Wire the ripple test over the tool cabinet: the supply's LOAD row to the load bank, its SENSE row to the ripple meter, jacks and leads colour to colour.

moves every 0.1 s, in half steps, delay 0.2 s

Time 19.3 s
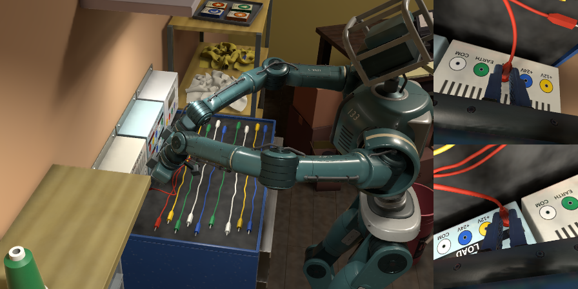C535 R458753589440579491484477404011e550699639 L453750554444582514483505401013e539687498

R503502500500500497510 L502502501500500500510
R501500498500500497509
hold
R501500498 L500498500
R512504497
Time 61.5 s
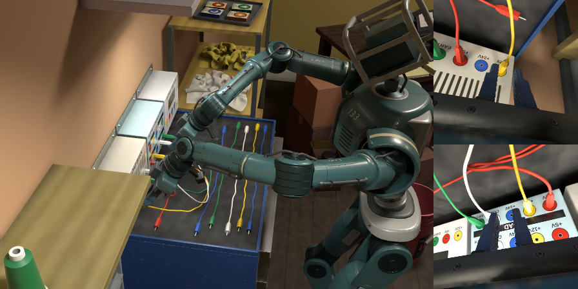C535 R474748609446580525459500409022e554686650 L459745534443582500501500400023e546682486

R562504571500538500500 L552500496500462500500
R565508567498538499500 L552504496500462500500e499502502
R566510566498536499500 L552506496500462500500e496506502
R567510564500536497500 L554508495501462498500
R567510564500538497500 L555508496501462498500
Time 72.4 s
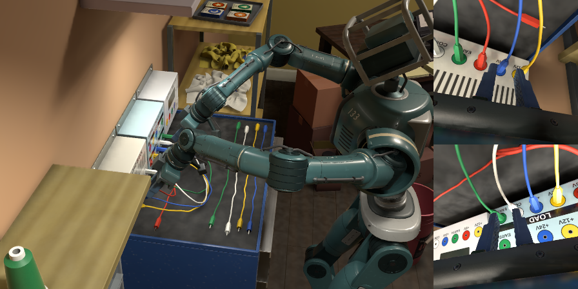C535 R475747621449581528452500412022e555686656 L459745542443582500502502400028e543683491

R521504573500538500500 L517498470503464500500
R517506575500540500500 L506504468503464500500
R514508575500538500500 L498508466502464501500
R513508577500538500500e504502515 L494514468503466502500
R514510575500538500500 L493518475503468502500
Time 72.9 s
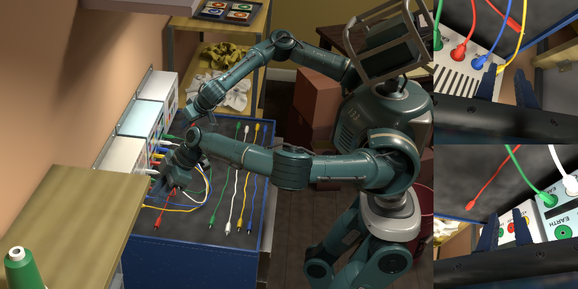C535 R481748640462582544424500435022e557686663 L463745534445582484534504406028e544681490

R514512569500538500500 L496522482503472500500
R511520565500538500500 L498524489502476501500
R511526560500538500500 L500528493502478501500
R511530550498534499500 L499530494502478501500
R508534536500528500500 L501530496502478501500
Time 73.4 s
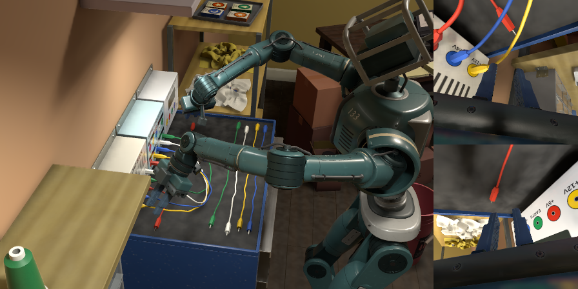C535 R484753659481582554406500467022e557689666 L462751529449582472557507418028e541684494

R503534522500522500500 L502534494500480500500
R501528508500516500500e491518486 L500542493501482498500
R497520500500508500500e495508489 L500552493501484496500
R497512498 L504560495499490494500
R496506499501502498500 L504568501497494490500
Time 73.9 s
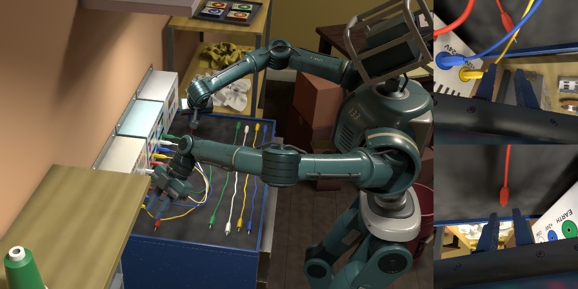C535 R486760665491582556401500485022e555695663 L461755529451580466570512430028e539687499

R494504498 L505570506497498488500
L507570508
R491506498 L508568506
hold
hold
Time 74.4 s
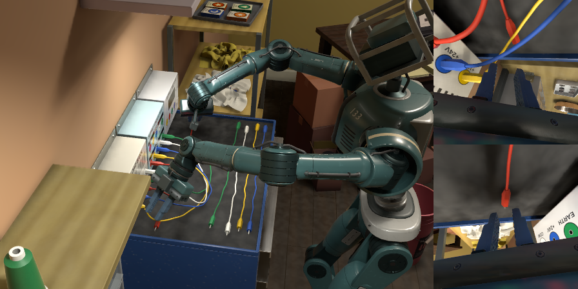C535 R486760665491582557401500486022e555695663 L461756531449578463572516433028e538688501

hold
hold
hold
R488508499
R486510499
R486510499
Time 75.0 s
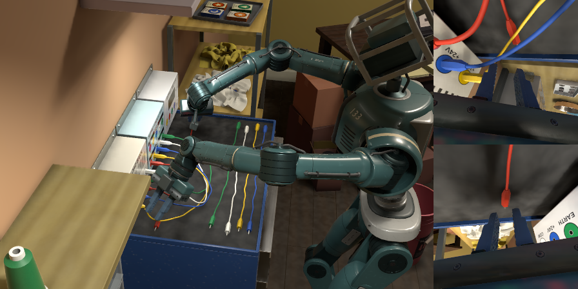C535 R486760665491582557401500486022e555696662 L461756531449577463573516433028e538688501

hold
hold
L506568505499506477500
R489516502 L509574504498510469500
R489526502498498499500 L511578505498512462500
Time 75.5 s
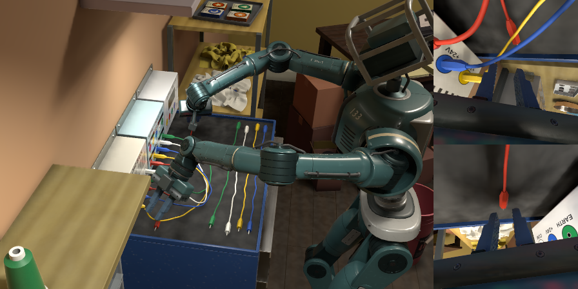C535 R486761665492582557401500486022e555696662 L461756531449577463573516433028e538688501

R489532502 L513582512499510464500
R490504500501500498500 L490510500500500500500
R491494498 L490508497500500500500
hold
hold
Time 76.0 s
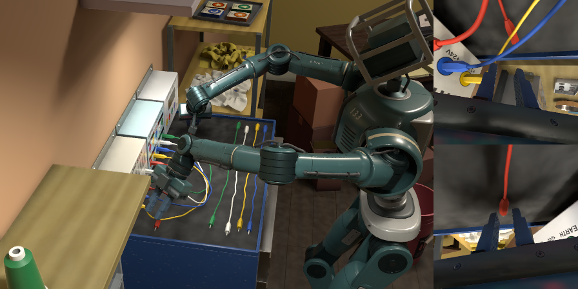C535 R485763665491582557401500485022e555698662 L461754530449578463572515432027e538687501

hold
L498520503
L500514503500504490500
L505504504501506488500
L509492502499506487500
